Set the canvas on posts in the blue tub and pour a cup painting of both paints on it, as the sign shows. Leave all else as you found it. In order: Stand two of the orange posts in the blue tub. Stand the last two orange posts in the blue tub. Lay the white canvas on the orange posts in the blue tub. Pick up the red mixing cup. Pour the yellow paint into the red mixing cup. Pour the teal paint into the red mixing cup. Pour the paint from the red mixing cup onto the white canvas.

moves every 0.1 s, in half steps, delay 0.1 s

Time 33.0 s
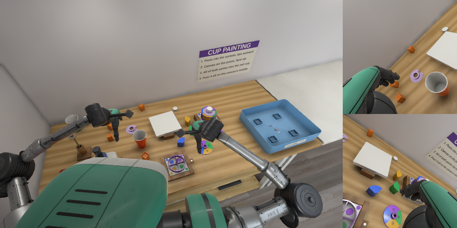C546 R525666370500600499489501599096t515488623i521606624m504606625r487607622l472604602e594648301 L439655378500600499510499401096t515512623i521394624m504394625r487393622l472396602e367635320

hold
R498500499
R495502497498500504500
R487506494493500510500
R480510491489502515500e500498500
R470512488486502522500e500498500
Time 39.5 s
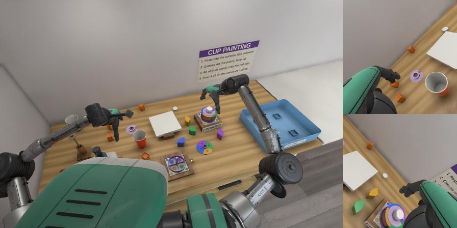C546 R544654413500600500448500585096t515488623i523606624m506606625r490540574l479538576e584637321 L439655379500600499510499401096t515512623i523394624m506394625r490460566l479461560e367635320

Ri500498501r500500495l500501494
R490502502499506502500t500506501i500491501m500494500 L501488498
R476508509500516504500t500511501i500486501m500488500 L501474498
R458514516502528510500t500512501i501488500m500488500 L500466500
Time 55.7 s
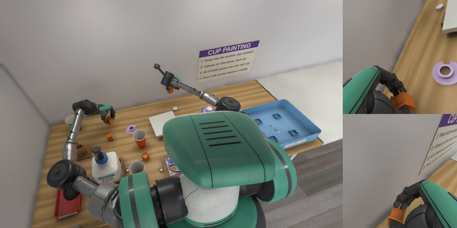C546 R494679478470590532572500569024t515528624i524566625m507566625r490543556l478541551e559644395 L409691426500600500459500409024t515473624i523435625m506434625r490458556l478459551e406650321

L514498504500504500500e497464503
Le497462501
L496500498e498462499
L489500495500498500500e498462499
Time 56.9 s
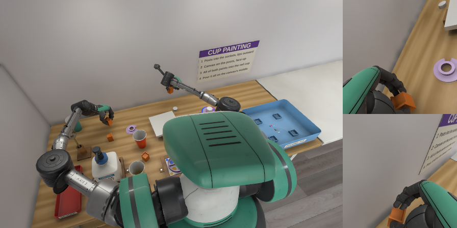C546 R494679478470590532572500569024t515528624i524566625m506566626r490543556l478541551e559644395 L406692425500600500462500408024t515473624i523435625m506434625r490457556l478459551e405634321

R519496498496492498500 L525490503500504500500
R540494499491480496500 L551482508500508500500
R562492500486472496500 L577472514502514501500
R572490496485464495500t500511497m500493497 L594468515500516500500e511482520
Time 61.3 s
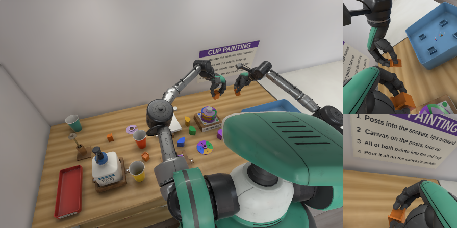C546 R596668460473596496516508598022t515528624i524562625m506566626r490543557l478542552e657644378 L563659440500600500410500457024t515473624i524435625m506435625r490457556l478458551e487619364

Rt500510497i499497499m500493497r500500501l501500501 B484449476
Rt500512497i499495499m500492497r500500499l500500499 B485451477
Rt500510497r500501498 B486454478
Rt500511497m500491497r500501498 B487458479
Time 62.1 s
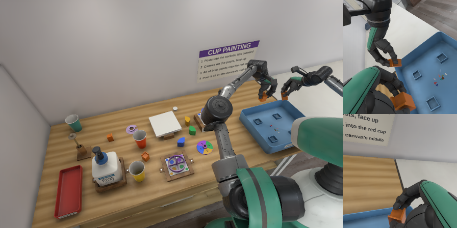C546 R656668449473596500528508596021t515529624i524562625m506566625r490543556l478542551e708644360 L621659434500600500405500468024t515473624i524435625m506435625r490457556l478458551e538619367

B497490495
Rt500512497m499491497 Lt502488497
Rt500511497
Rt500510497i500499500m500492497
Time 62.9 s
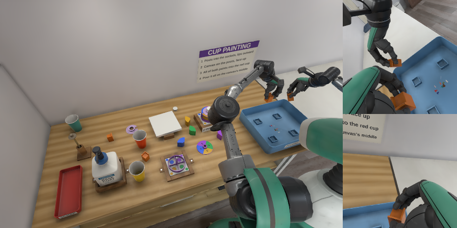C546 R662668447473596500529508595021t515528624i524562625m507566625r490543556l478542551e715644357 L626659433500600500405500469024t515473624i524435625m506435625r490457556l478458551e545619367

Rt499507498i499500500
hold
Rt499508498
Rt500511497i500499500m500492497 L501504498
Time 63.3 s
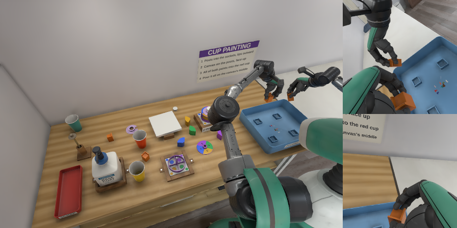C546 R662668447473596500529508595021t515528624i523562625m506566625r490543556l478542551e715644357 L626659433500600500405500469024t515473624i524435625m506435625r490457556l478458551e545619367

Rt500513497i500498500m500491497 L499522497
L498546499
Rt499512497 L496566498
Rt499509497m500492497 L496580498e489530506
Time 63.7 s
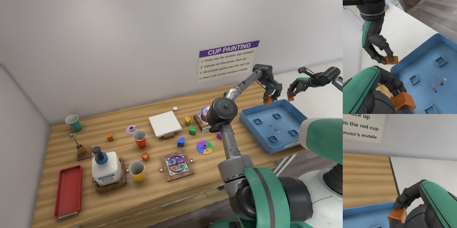C546 R662668447473596500529508595020t515529624i523562625m506566625r490543556l478542551e715644357 L626666433500600500405500469024t515473624i524435625m506435625r490457556l478458551e544621368

Rt499507498i500500499m500493497 L496588498500502500500e491532505
Rt499505499i500501500m500494498 L499588497
Rt499506499m500493498r500500501l501499501 L499584497
Rt499511498i500498500m500492497 L498576499
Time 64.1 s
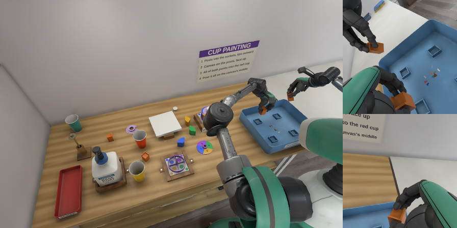C546 R662668447473596500529508595022t515528624i523562625m506566625r490543556l478542551e715644357 L626685432500600500405500470024t515473624i524435625m506435625r490457556l478458551e542629369

Rt499512497m500491497l501500500 L498558499
Rt499510497m500492497r500500499 L501538498
Rt499507498i500499500m500493498 L501518498
Rt499505499i500501500m500494498
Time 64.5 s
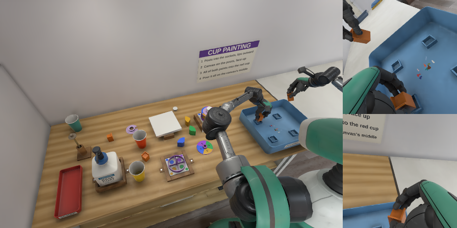C546 R662668447473596500529508595021t515529624i523562625m506566626r490543557l478542552e715644357 L626697432500600500405500470024t515473624i524435625m506435625r490457556l478458551e542636370

Rt498505499r500500501l500499501
Rt499504499m500495498r500499502l500499502
Ri500499500r500499503l500499503
Rt500506499
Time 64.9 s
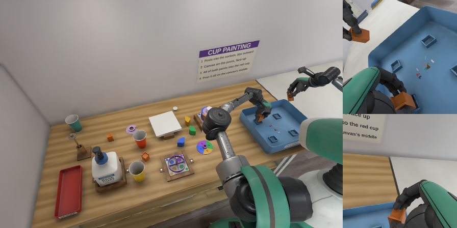C546 R662668447473596500529508595022t514527625i523562625m506566626r490542558l478541553e715644357 L625697432500600500405500470024t515473624i524435625m506435625r490457556l478458551e542636370

Rt500507498m500494498l501500501 L502500501
Rr500500499l501500499 L504504500
Rt500506499 L504508500
Rt500507499 L503510499
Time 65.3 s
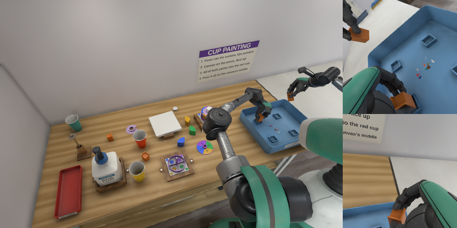C546 R662668447473596500529508595021t515528624i524562625m506566625r490542559l479540553e715644357 L626698432500600500405500470024t515473624i524435625m506435625r490457556l478458551e542637370

Rt500508498i500499499 L501512498e501498498
Rt500507498l500501499 L499512497
Rt500506499l500501500 L500510500
Rt500507498 L500510500
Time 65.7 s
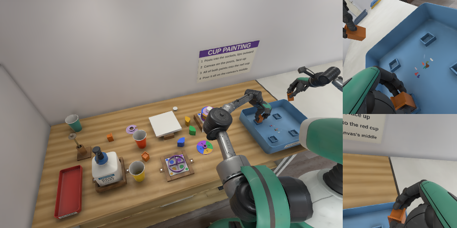C546 R662668447473596500529508595021t515528624i524561624m506566625r490542559l478541553e715644357 L626700432500600500405500470024t516473624i524435625m506435625r490457556l478458551e543637370

Rt500512497i499497499m500492497r500501499 L500510500
Rr500501498l500500499 L500510500
Rt500512497l500500498 L500510500
Rm500491497 Lt500488497
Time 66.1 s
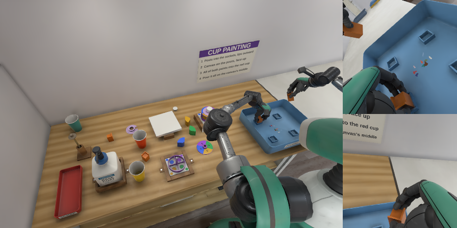C546 R662668447473596500529508595021t515528624i523561624m506566625r490543557l478541552e715644357 L626702432501600500405500470023t516473624i524435625m506435625r490457556l478458551e543638370

Rt500512497 L500500500
Rr500501499
L500500500
hold
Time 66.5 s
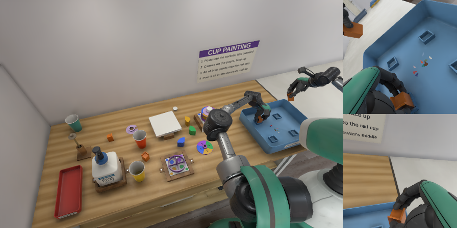C546 R662668447473596500529508595021t515528624i523561624m507566626r490543556l478541551e715644357 L626702432500600500405500470023t515473624i524435625m506435625r490457556l478458551e543638370

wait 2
R505506480501490503500 L500498500t500489498i499505499m500504499
R508516458504480506500 Lt500495499i500502499m500502499
R516526437504472511500 Lt500501500i500500499m500500499
R518532422503464512500 L500496500t500501500i500499500m500499500
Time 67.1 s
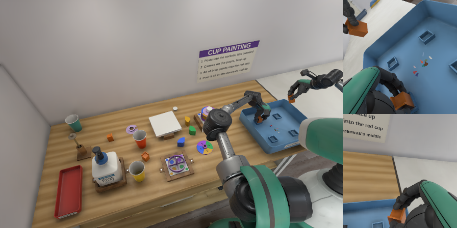C546 R662670443471596499522508597021t515528624i523561624m507566626r490543556l478541551e719645352 L626702432500600500405500470024t515474624i524435625m506434625r490457556l478458551e543638370

R520534414505460513500 L500494500t500501500i500498500m500498500
R519534412505460513500 L500492500t500502499i500498500m500497500
R519536412505460513500t500511498i500498500l500501500 L501484498t500504500i500496500m500496500
R519540416505460513500 L501474498t500509500i500490500m500491500r500500503l501502504
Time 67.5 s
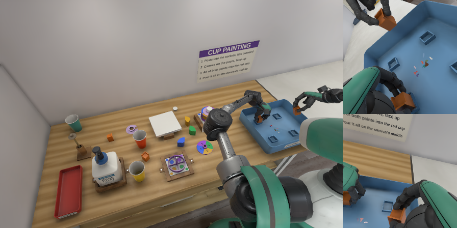C546 R666678423463593493490504599021t515528624i523561624m507566626r490543556l478541551e733645329 L626701432500600500405500470029t515476624i524432625m506432625r490457556l478458551e543637370

R514556436503470512500m499492497 L498460499t500508500i500489500m500490500r500501504l500501503
R510568458501480507500t500508498i500499500m499493497 L498450499t500506500r500502507l501502505
R505564480500490504500t499506498i500501500m499494498r500499501l501499501 L500454500l500501503
R501548494t499504498m500495498r500499502 L502466501r500499503l500500503
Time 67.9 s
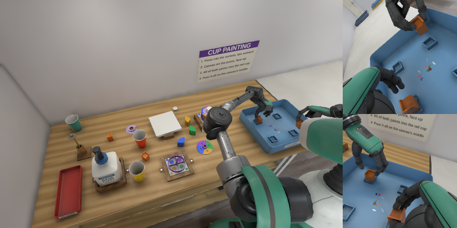C546 R668690410459590487471500596021t515528625i523562625m506566626r490543556l478542551e736643319 L626692432500600500405500470049t515485624i524421625m506421625r490459562l478460555e542633369

R500526500t499504499m500496499r500499503l501499502 L500482500r500500502l500500502
R500508500t500505499i500499500m500495499r500499503l501499503 L500492500r500500502
Rt500510498i500497499m500494498 Ll501500501
Rt500513497i499496499m500492497r499500499l500500499 Lr500501501l501500501
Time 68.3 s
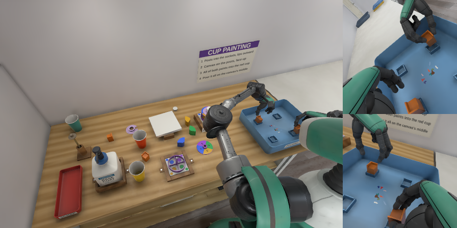C546 R668695410458590487471500596022t515528624i523562625m506566626r490542559l479541553e736644319 L626688432500600500405500470050t515486624i524421625m506421625r490459565l478460558e542632369

Rt500511497i499497499r499501497 Lr500501501
R498500499503498503500t499509498i500498500m500493498 Ll500501501
R498500499505496509500t499507499l500501499
R498502499507494514500i500499500m500494498
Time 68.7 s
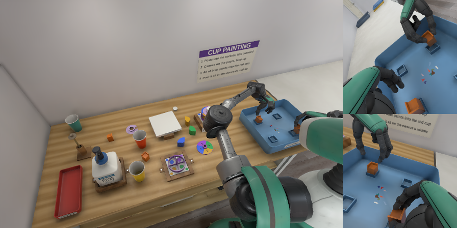C546 R668695410457589488470499595021t515529624i523561625m506566626r490543557l478541552e736644319 L626688432500600500405500470050t515486624i524421625m506421625r490460566l479461559e542632369

R497502501510494518500t499505499
R497502501508494517500t500505499i500501500m500495498r500499502l501499501
R497500501506496511500t500504499m500496498r500499503l501499502
R498500499t500503499i500501500r500499503l501499503
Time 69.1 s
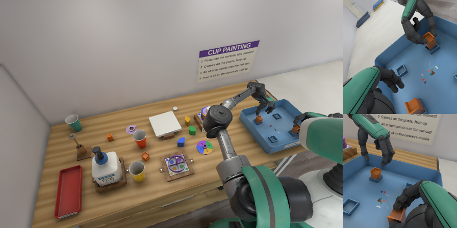C546 R667695410448585490466490594021t515528625i523561625m506566626r490542557l478541552e737644318 L626688432500600500405500470050t515486624i524421625m506421625r490460566l479461559e542632369

R500500500501500503500i500501500m500497499r500499503l500499503
Rt499503499r500499503
Rt499504499l500500502
Rt499507499i500499500m500495499r501500500l501500500
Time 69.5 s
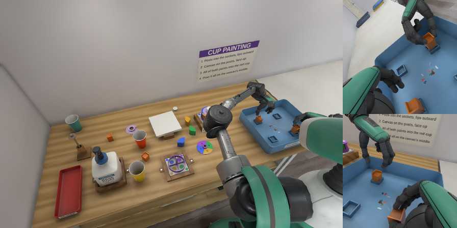C546 R667696410445583491466488593023t515527625i524562625m506566626r490541562l478540556e737644317 L626688432500600500405500470050t515486624i524421625m506421625r490460566l479461559e542632369

Rt500509498i500498499m500494498r500501498l501501498
R501500498t500509498i500497499r500500497
R501502498t500507499i500499500r500500497l500501498
R499506497t500505499m500495498r500501498
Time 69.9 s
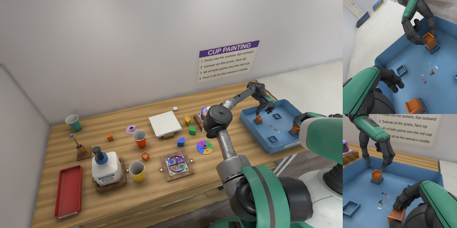C546 R667696410445583491466488593021t515528625i524562625m506566626r490541561l479540555e737644317 L626688432500600500405500470050t515486624i524421625m506421625r490460566l479461559e542632369

R498510499i499500500
R500510500t500504499i500501500r500500501l500500501
R500510500t500503499m500496499r500499502l500499502
R500510500r500499503
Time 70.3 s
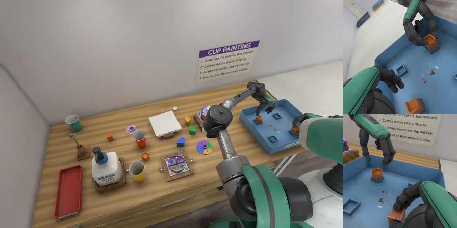C546 R667698410445583491466488593022t515527625i523562625m506566626r490541560l478541554e737644318 L626688432500600500405500470050t515486624i524421625m506421625r490460566l479461559e542632369

R500510500t500503499m500497499l501499502
R500510500t500505499m500496499
R499510497t500508498i500498499m499495498l501500500
R499508497t500509498m499493498r500501498l500501498
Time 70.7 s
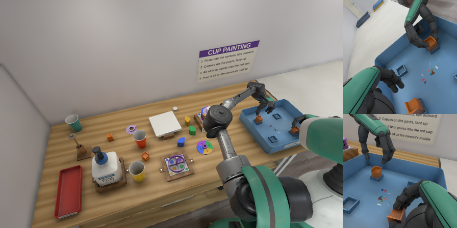C546 R667700410445583491466487593022t516528624i524562625m507566626r490541562l479539556e737645318 L626688432500600500405500470050t515486624i524421625m506421625r490460566l479461559e542632369

R500498500t500511497i499497499m500492497r500500497
R498498499t500512497i499496499r500500497l500500498
Rr500501497l500501498
Rr500501497l500501498
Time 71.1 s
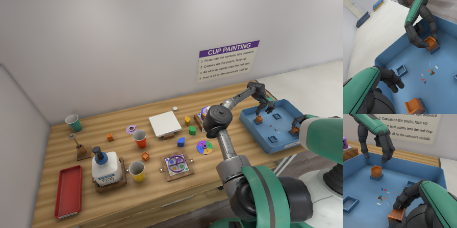C546 R667700410445583491466488593021t515529624i523562624m507566626r490541559l479540554e737645318 L626688432500600500405500470050t515486624i524421625m506421625r490460566l479461559e542632369

Rl500501498
Rm499491497r499501498l500501498
Rt500510498i500497500m499493498 L498498499
Rt500504499i500499500m500497499r500501500l500500501 L494480499500494500500
R498498499t500499500i500501500m501500500r501499501 L486458498500486500500
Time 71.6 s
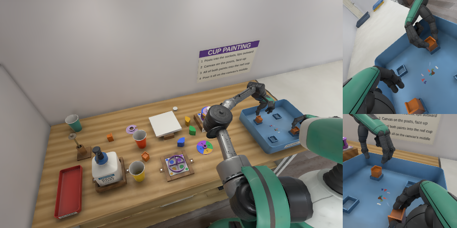C546 R667700410445583491466488593021t515529624i524562625m506566626r490543556l478542551e737645318 L626688432500600500405500470050t515486624i524421625m506421625r490460566l479461559e542632369

R498496499t500499500m501501500 L469438495500476500500
Rt500498500i500503500m500502500 L451426493500468500500e450438475
R498494499t500498500i500503500m500502500 L432434491500460500500
R499492497t500496500i500506500m500504500 L419450489500454500500
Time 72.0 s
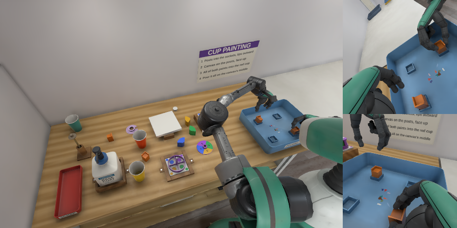C546 R667700410445583491466488593024t515526624i524563625m507568626r491542557l478542552e737645318 L620676431500600500411500455050t515486624i524421625m506421625r490460566l479461559e534623366

R501480498t500491500i500511500m500509499r499500503l500500502 L408470489498452499500
R500460500t500490500i500513500m500510499r499499503l501498505 L404486489498452499500e436458448
R488442497503492497500t500492500l500499503 L402496488500452500500
R473436487506482496500r500499505l500500503 L400498487500452500500
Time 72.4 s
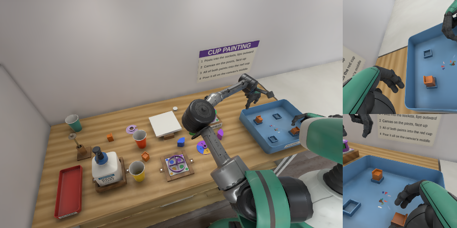C546 R667695410445583491466488593042t515518624i524574625m507577625r490541559l478541555e737644317 L600669429501600500432500426050t515486624i524421625m506421625r490460566l479461559e519613356

R454450481510470493500l500500502 L400498487498452499500
R438476476512458492500r500500504 L398500486497452501500e456484451
R430488475515454491500i500501501r500500502 L399502489499452502500e464486455
R428492474517452492500r500500502l501500501 L401500490499452502500e459500455
